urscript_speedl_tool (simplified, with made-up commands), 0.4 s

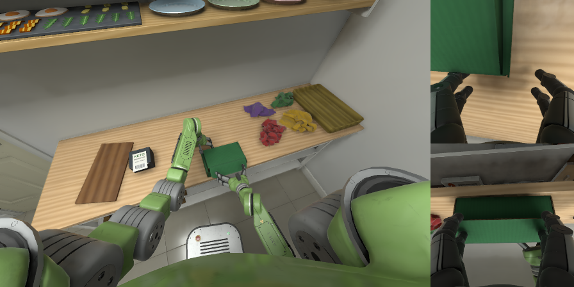R 83 725 307, -23 61 76, -96 0 -29, 126, tips 19 -74 146, 18 74 147, -18 75 147, -18 -74 146. L -85 749 476, 9 98 15, -96 13 -26, 109, tips 18 63 147, 18 -62 146, -18 -63 147, -18 63 147. Base. Camera 1665, 0 83 56, 100 0 0

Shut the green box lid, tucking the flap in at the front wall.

right: speedl(in_tool([-0.094, 0.000, 0.016, -0.01, -0.19, 0.00]), a=5)
right: rq_move(0)
right: set_thumb([0.000, 0.000, 0.000])
right: set_index([0.000, 0.000, 0.000])
right: set_middle([0.000, -0.003, 0.001])
right: set_ring([0.000, 0.000, 0.000])
left: speedl(in_tool([0.000, 0.000, 0.000, 0.00, 0.00, 0.00]), a=5)
left: rq_move(30)
left: set_thumb([0.000, 0.000, 0.000])
left: set_index([0.000, -0.003, 0.001])
left: set_middle([0.000, 0.000, 0.000])
left: set_ring([0.000, 0.000, 0.000])
set_base([0.000, 0.000, 0.000])
